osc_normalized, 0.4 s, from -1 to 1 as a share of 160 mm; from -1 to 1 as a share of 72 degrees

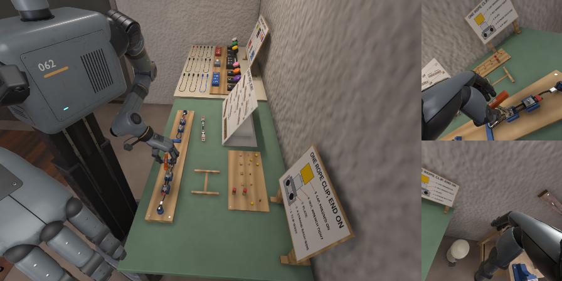R 477 -282 532, 0 0 -100, 100 0 0, 96, tips 17 -13 122, 29 106 123, 6 107 125, -18 107 121. L 242 129 135, 0 1 -100, -87 -49 -1, 29, tips 17 -24 124, 26 -70 125, 6 -69 125, -13 -40 66. Base. Camera 671 -299 794, -34 65 -68, 88 47 2

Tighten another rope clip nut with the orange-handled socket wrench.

[0.000, 0.000, 0.000, 0.000, 0.000, 0.000, -1.00, 0.000, 0.000, 0.000, 0.000, 0.000, 0.000, 0.000, 0.000, 0.000, 0.000, 0.000, 0.000, 0.000, 0.000, 0.000, 0.000, 0.000, -0.029, 0.66, -0.001, -0.051, 0.000, -0.010, 0.052, 0.000, 0.000, 0.044, 0.001, 0.000, 0.000, 0.000, 0.000, 0.000, 0.000]
